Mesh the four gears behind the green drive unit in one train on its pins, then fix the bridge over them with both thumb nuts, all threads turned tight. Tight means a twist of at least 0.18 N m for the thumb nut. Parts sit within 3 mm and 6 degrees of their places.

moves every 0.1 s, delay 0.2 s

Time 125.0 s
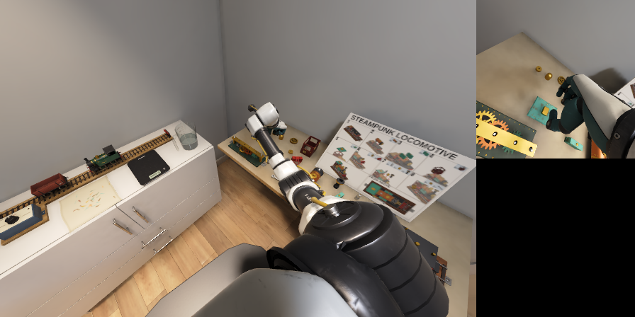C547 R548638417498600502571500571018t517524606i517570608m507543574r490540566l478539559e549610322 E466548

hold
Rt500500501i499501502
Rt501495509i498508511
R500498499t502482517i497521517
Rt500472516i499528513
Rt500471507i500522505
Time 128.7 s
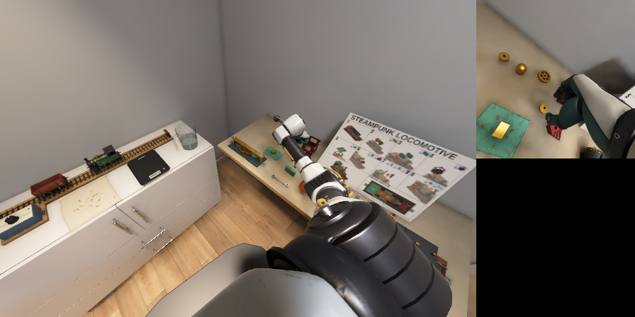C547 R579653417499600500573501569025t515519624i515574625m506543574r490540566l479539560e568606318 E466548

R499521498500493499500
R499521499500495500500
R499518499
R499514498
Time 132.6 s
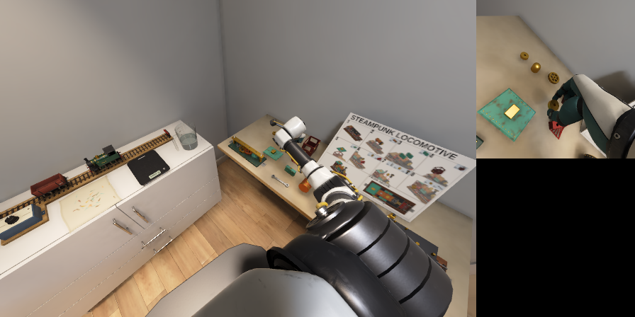C547 R571650414501600501549499587011t515529624i515564626m507545563r490543556l478542551e577606311 E466548

R470490488500478501500i502489497
R470490488499478501500
R470490487499478500500
R470490488500479500500
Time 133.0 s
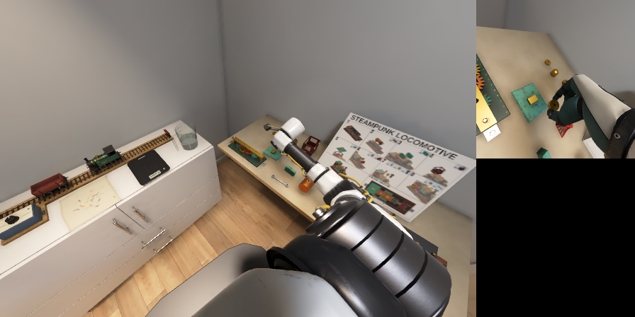C547 R561648410501600501526499596011t515529624i515564625m507545563r490543556l478542551e581605309 E466548

R470490488500479500500
R470491488500479501500
R470491488500479501500
R470491488500479501500
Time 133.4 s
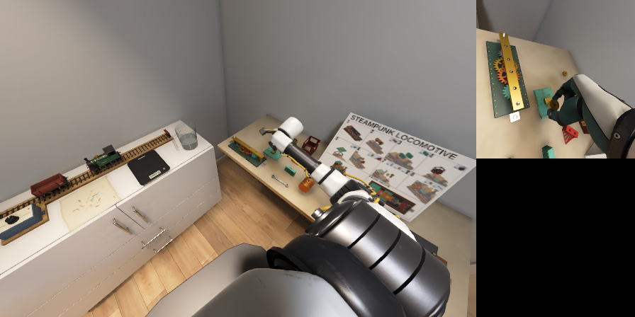C547 R549644405501600500497500600011t515529624i516564625m507545563r490543556l478542551e584604307 E466548

R472495488500480500500
R475500490500483500500
R483508493500489500500
R492513496
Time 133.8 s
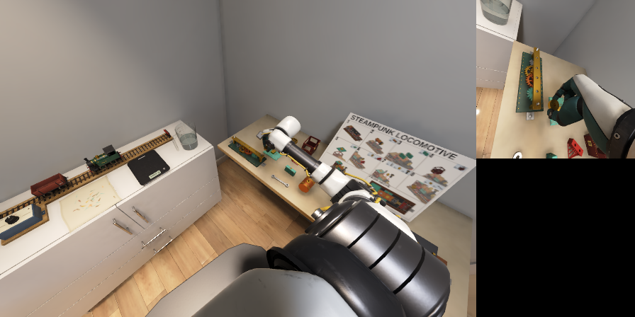C547 R537642400500600501467500594011t515529624i516564625m507545563r490543556l478542551e583605307 E466548

R498511498499498500500
hold
R500499500500500500500
hold
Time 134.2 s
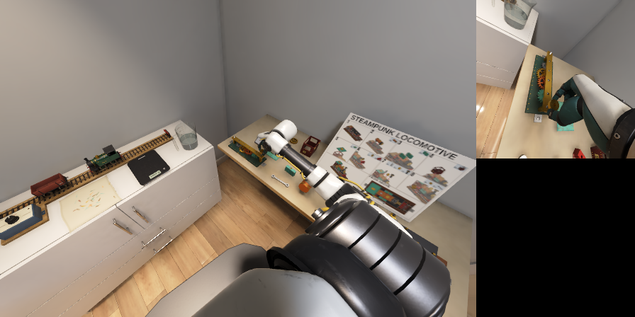C547 R534646399500600500459500591011t515529624i516564625m507545563r490543556l478542551e581607306 E466548

hold
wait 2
R498499499
R497500499
R497501499
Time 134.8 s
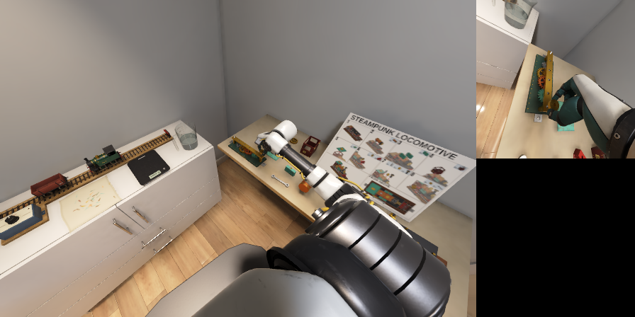C547 R534647399500600500460500592011t515529624i516564625m507545563r490543556l478542551e581608306 E466548

R498503499
R499504499
R499504499
R499504499
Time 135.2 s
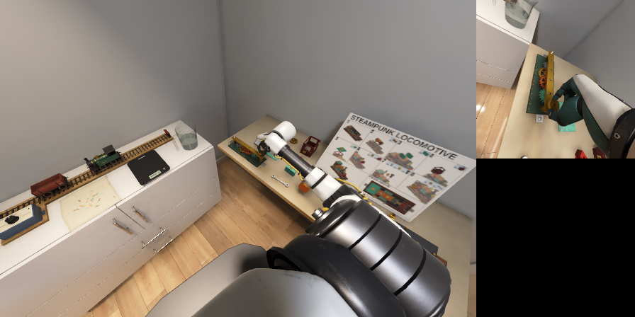C547 R533648399500600500460500592011t515529624i516564625m507545563r490543556l478542551e580609306 E466548

R499504499
R499503499
hold
hold
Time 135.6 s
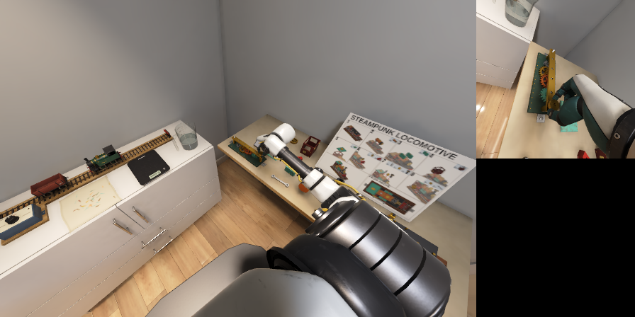C547 R533650399500600500460500592011t515529624i516564625m507545563r490543556l478542551e579610305 E466548

Ri501489497m500500501r500500501
Rt500500499i500500499m500500502l500500501
Rt500495500i501505500m500500503r500499502l500499502
Rt496496500i504504500r500499502
Rt490499500i510500500m500500502r500499502l501499502
Rt486505500i514495500m500500502r500500502l501500502
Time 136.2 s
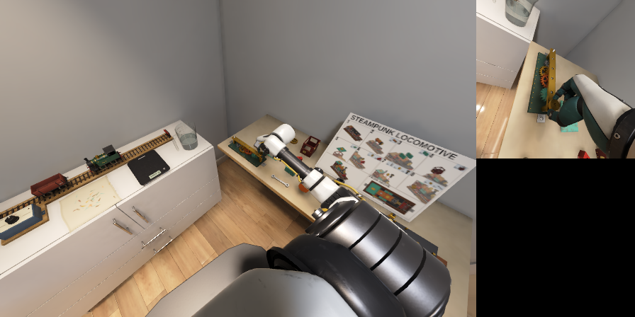C547 R533651399500600500460500592015t515527624i516567625m507545565r490542557l478541552e579610305 E466548

Rt487508500i512493500r500500502
Rt494509500i505492500m500500502
Rt503510500i498490499r500500501l500500501
Rt509512499i493488497
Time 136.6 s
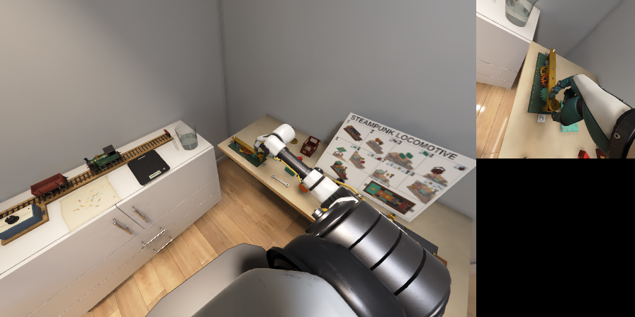C547 R533651399500600500460500592008t499531624i531563625m507545567r490542560l479541554e579610305 E466548

Rt512509499r500500501
R499498500m500500501
Rt511508499i495493497
Rt511509498l500500501
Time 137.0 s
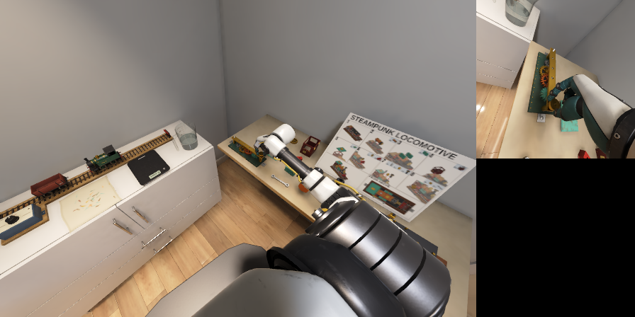C547 R533651399500600500460500592002t502534624i528557625m507545569r490542561l478541555e579610305 E466548

Rt512510497i494493496
Rt512510496i494492496
Rt512511496i494491496
Rt510513496i494490496
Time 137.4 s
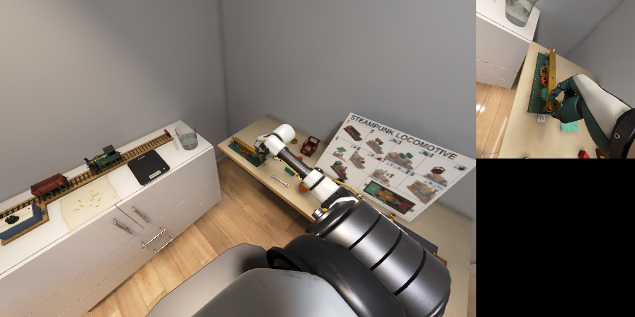C547 R533651399500600500460500592007t507531625i524560625m507545569r490542561l478541556e579610305 E466548

Rt509514496
Rt503500499i496501500
Rt502498499i499503500r500500501
Rt500496499i499505500
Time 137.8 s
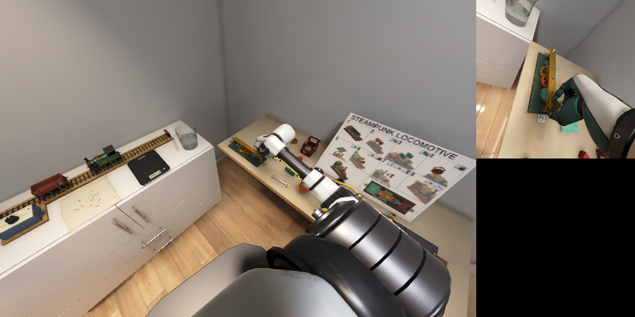C547 R533651399500600500460500592010t516529625i516563625m507545569r490542561l478541556e579610305 E466548

Rt498497500i501504500
Rt492499500i507502500
Rt486503500i513497500
R499499499t484507500i514493500
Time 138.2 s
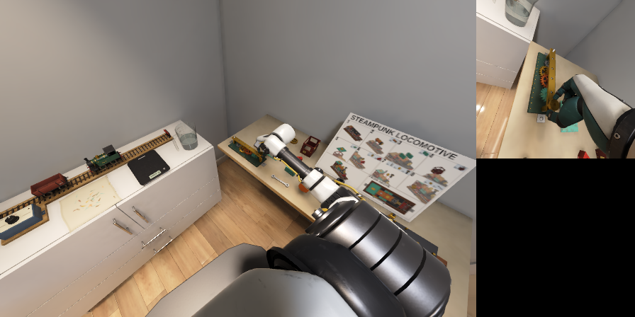C547 R533650399500600500460500592017t515525624i516568625m507545569r490542562l478541556e579610305 E466548

Rt490508500i510492500
Rt499510500i502491499
Rt507512499i495488497
Rt510513498i492487496
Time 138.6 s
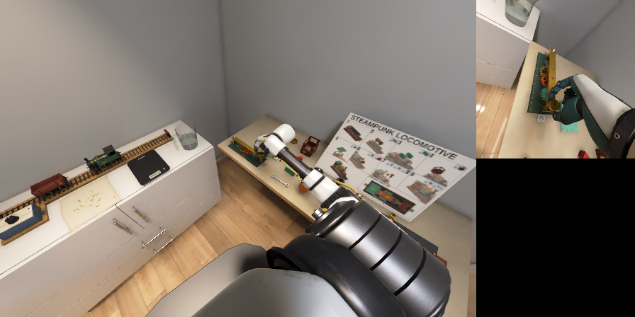C547 R533651399500600500460500592007t499532624i531562626m507545569r490542562l478541556e579610305 E466548

Rt511508500i494492498
Rt511508499i495493497
Rt512508499i495493497
Rt512509497i495493496
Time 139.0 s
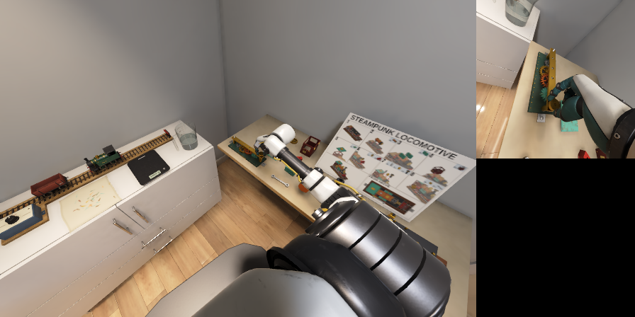C547 R533651399500600500460500592003t502534625i527557625m507545569r490542562l478541556e579610306 E466548

Rt512510497i494492496
Rt512511496i494491496
Rt511512496i494490496
Rt510513496
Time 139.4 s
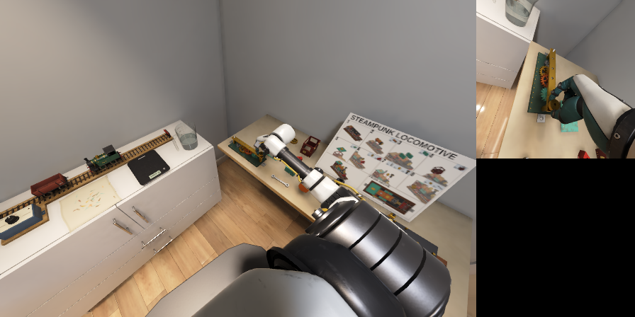C547 R533651399500600500460500592008t508530625i522561625m507545569r490542562l478541556e579610305 E466548

Rt508514496i498489497
Rt503499499i498502500
Rt501496499i499505500
Rt499496500i499505500
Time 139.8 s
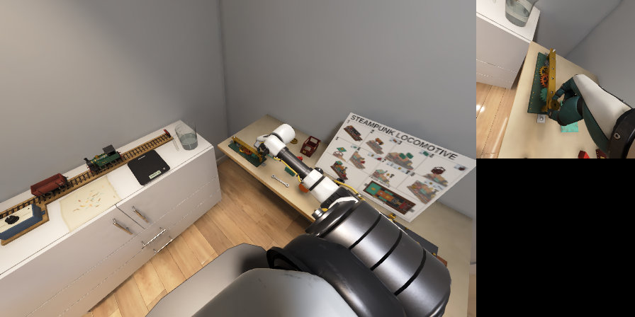C547 R533651399500600500460500592010t516529625i516564625m507545569r490542562l478541556e579610305 E466548

Rt494497500i504503500
Rt488501500i511499500
Rt484506500i515494500
Rt487508500i513492500
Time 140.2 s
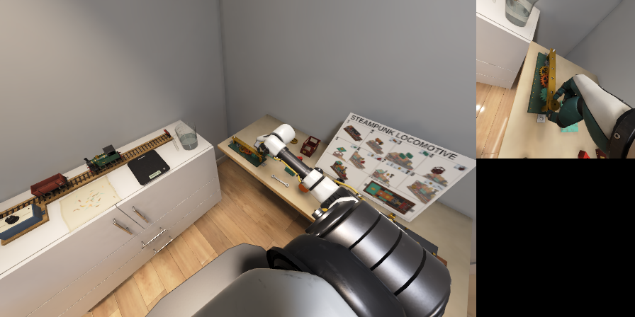C547 R533651399500600500460500592017t513525624i517569625m507545569r490542562l478541556e579610305 E466548

Rt495509500i504491499
Rt505511499i497489498
Rt510513499i493488497
Rt512509500
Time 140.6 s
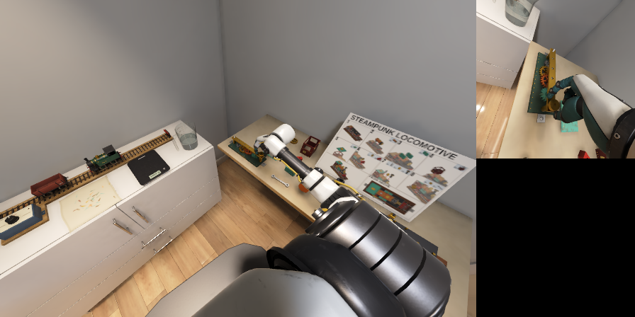C547 R533651399500600500460500592006t499532624i531561625m507545569r490542562l478541556e579610305 E466548

Rt511508499i495493497
Rt512508499i495493497
Rt511509498i494493497
Rt512510497i494493496
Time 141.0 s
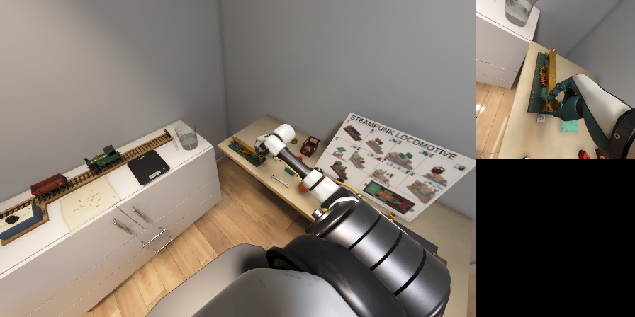C547 R533651399500600500460500592003t503533625i527557625m507545569r490542562l478541556e579610306 E466548

Rt512511496i493492496
Rt512512496i494491496
Rt511513496i495490497
hold
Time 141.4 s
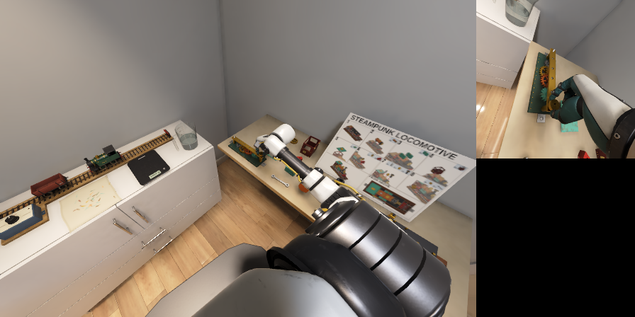C547 R533651399500600500460500592009t509530625i521562625m507545569r490542562l478541556e579610305 E466548

Rt503500499i497501500
Rt501497499i498504500
Rt501495500i499505500
Rt497497500i502503500
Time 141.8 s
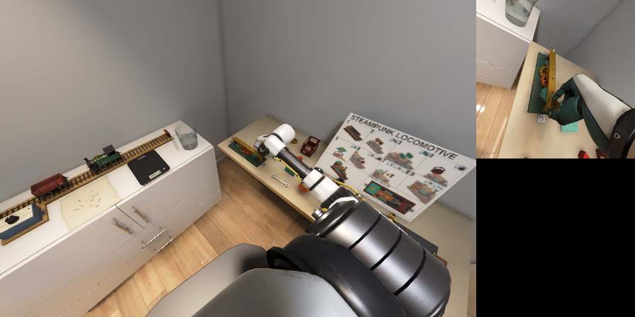C547 R533651399500600500460500592012t516528625i515565626m507545569r490542562l478541556e579610305 E466548

Rt491499500i509500500
Rt485504500i514496500
Rt485508500i514493500
Rt492509500i508492499
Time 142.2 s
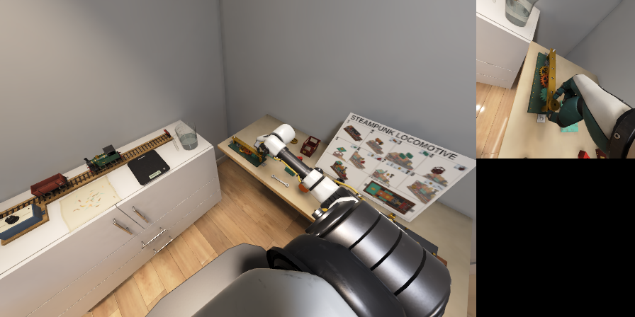C547 R533651399500600500460500592016t510525624i521568626m507545569r490542562l478541556e579610305 E466548

Rt501511499i500490498
Rt508512499i494488497
Rt510513498i493488496
Rt511508500i495493498
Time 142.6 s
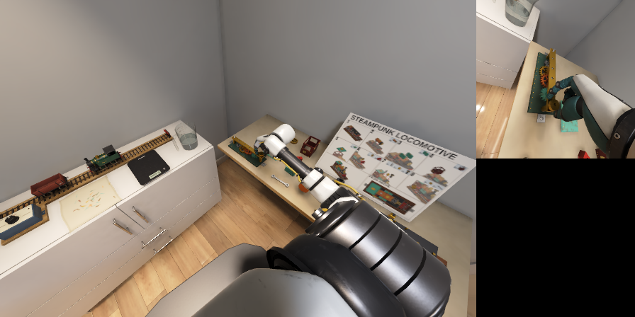C547 R533651399500600500460500592002t500534624i530557625m507545569r490542562l478541556e579610305 E466548

Rt511508499i495493498
Rt512508498i494494497
Rt512509497i494493496
Rt512510497i493492496
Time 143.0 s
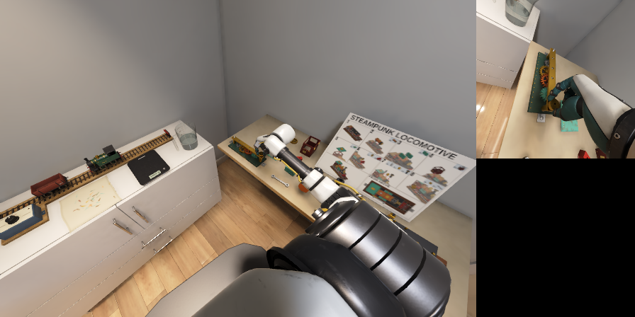C547 R533651399500600500460500592004t503533625i527558625m507545569r490542562l478541556e579610306 E466548

Rt512511496i494491496
Rt511513496i495490497
Rt509514496i497489497
Rt507514496
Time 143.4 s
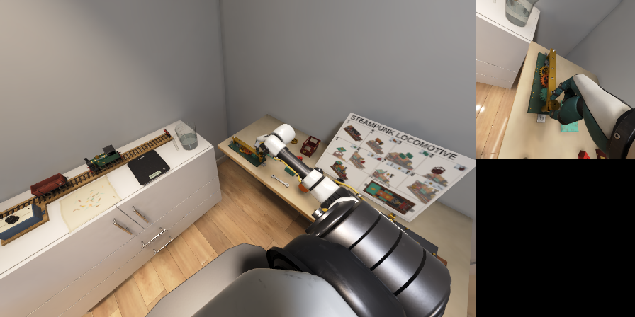C547 R533651399500600500460500592010t511529625i519562625m507545569r490542562l478541556e579610305 E466548

Rt502499500i498503500
Rt501496499i499505499
Rt499495499
Rt493498500i505502500
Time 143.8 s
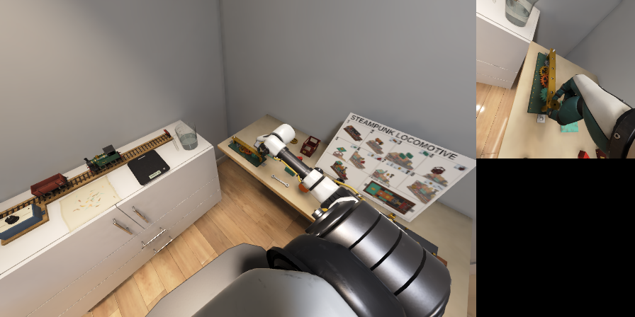C547 R533651399500600500460500592012t517528625i515565626m507545569r490542562l478541556e579610305 E466548

Rt487502500i512498500
Rt484507500i515494500
Rt488508500i511492500
Rt497509500i503491500
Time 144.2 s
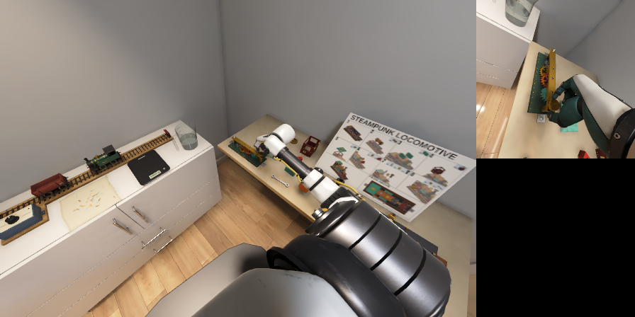C547 R533651399500600500460500592015t507526624i524567625m507545569r490542562l478541556e579610305 E466548

Rt506511499i496489498
Rt510513498i492487496
Rt511509499i494492497
Rt511508499i495493497
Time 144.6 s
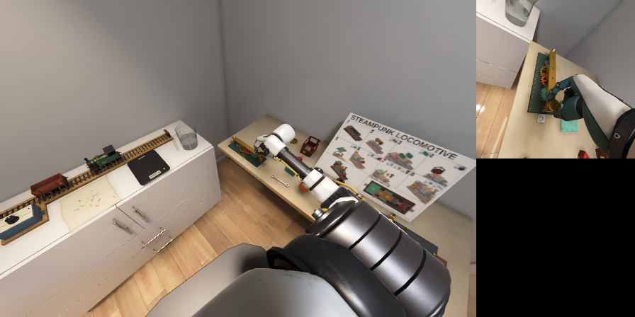C547 R533651399500600500460500592001t501534624i529556625m507545569r490542562l478541556e579610305 E466548

Rt511508499i495493497
Rt512509498i495493497
Rt512510497i494492496
Rt512511496i494492496
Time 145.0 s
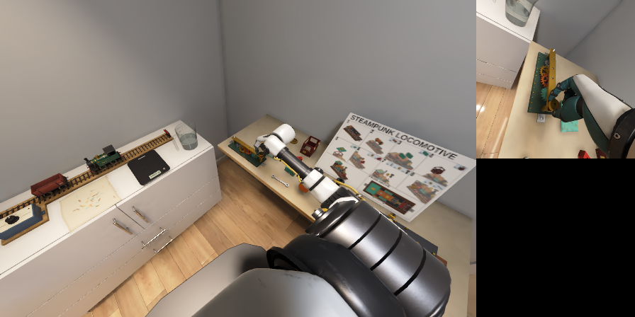C547 R533651399500600500460500592005t504532625i526559625m507545569r490542562l478541556e579610305 E466548

Rt511512496i494491496
Rt510513496i495489496
Rt509514496
Rt503500499i498501500
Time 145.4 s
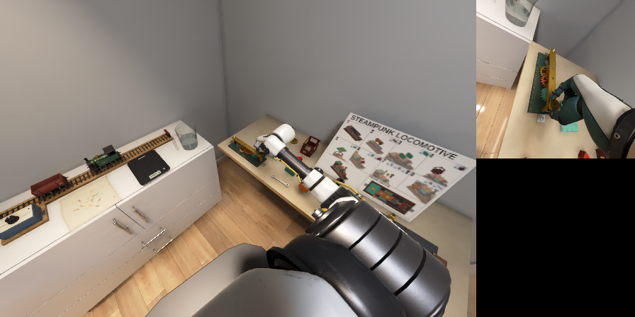C547 R533651399500600500460500592010t512529625i518563625m507545569r490542562l478541556e579610305 E466548

Rt501497499i499504500
Rt499496499i499505500
Rt495497500i503503500
Rt489500500i510500500
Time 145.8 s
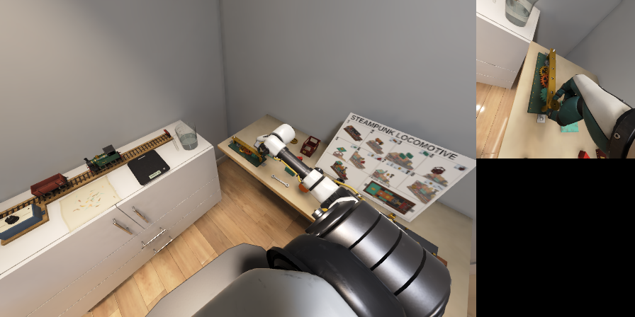C547 R533651399500600500460500592014t517527624i515566625m507545569r490542562l478541556e579610305 E466548

Rt485505500i515495500
Rt486508500i514493500
Rt493509500i506492499
Rt503510499i498490498
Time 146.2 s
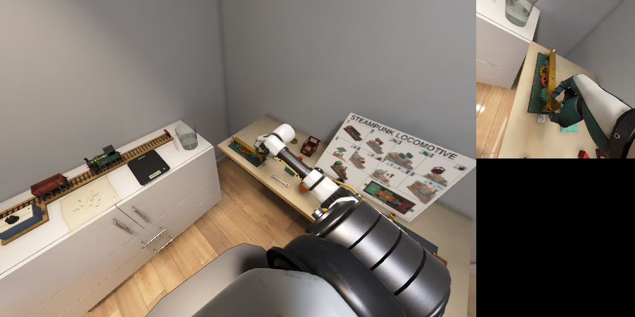C547 R533651399500600500460500592013t504528624i527565626m507545569r490542562l478541556e579610305 E466548

Rt509512499i493488497
Rt512509500
Ri495493498
Rt511508499i495493497
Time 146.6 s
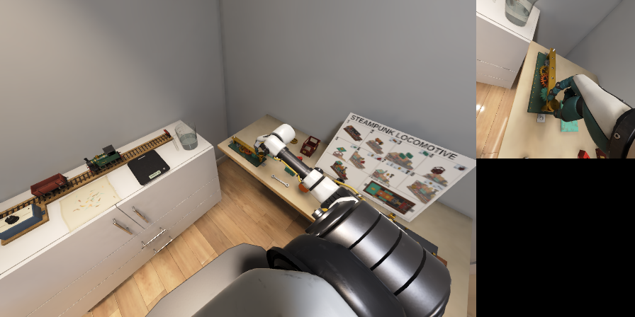C547 R533651399500600500460500592002t501535624i528557625m507545569r490542562l478541556e578610305 E466548

Rt511509498i494493497
Rt512509497i494492496
Rt512510496i494492496
Rt512512496i494491496
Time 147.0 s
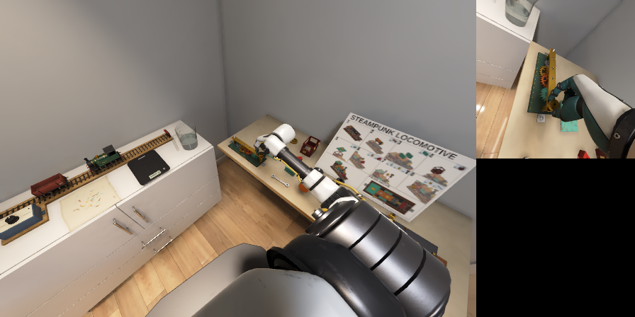C547 R533651399500600500460500592006t505532625i525560625m507545569r490542562l478541556e579610305 E466548

Rt511513496i495490496
Rt510514496
Rt504500499i498501500
Rt502498499i499503500
